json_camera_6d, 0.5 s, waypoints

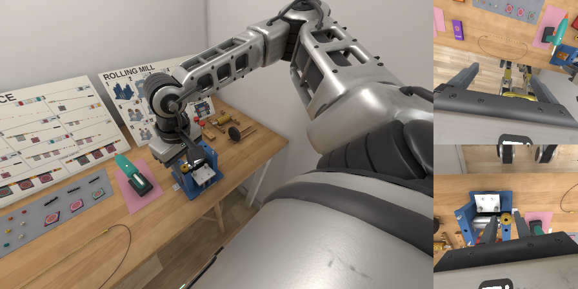R -88 61 398, 0 69 72, -61 57 -55, 36. L -353 65 93, 0 69 72, 76 -46 45, 110. Base. Head -40 46. Camera 464, 0 -69 -72
{"right": {"position": [-0.088, 0.061, 0.398], "rotation": [0.789, 0.443, -0.427, -0.615, 0.567, -0.548], "gripper": 0.036}, "left": {"position": [-0.353, 0.065, 0.093], "rotation": [-0.645, -0.551, 0.530, 0.765, -0.464, 0.447], "gripper": 0.110}, "base": [0.000, 0.000, 0.000], "head": [-0.699, 0.804]}

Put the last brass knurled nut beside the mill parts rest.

{"right": {"position": [-0.089, 0.061, 0.397], "rotation": [-0.200, 0.706, -0.679, -0.980, -0.144, 0.139], "gripper": 0.036}, "left": {"position": [-0.353, 0.065, 0.094], "rotation": [-0.644, -0.551, 0.530, 0.765, -0.464, 0.447], "gripper": 0.110}, "base": [0.000, 0.000, 0.000], "head": [-0.698, 0.804]}
